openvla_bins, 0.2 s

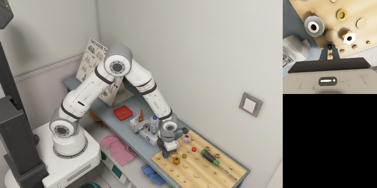R 118 298 1245, -3 79 62, 36 58 -72, 14. Base. Camera 1873, 2 -79 -62

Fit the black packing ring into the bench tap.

128 128 128 128 128 128 1 128 128 128
